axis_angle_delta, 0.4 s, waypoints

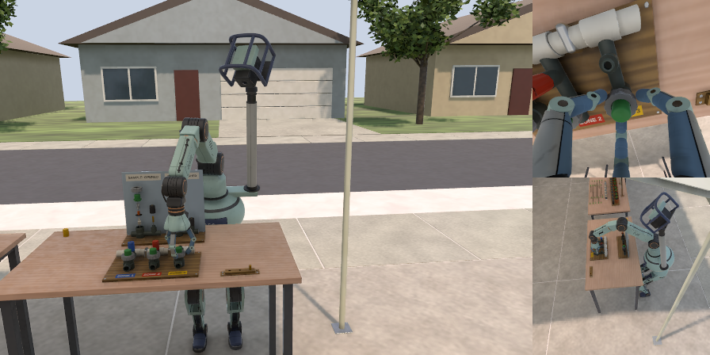R 572 -108 66, 0 0 -100, 70 72 0, 47, tips 0 -31 146, 28 16 146, -27 16 147. Base. Camera 2027 84 685, -97 9 -23, 10 100 -1

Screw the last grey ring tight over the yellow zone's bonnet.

position: 0.0 0.0 -0.1; rotation: 0.00 0.00 -1.00 27.3; gripper: 3.1; thumb: 0.0 0.4 -0.1; index: -0.6 -0.4 -0.1; middle: 0.6 -0.4 -0.1
base: 0.1 0.0 0.1
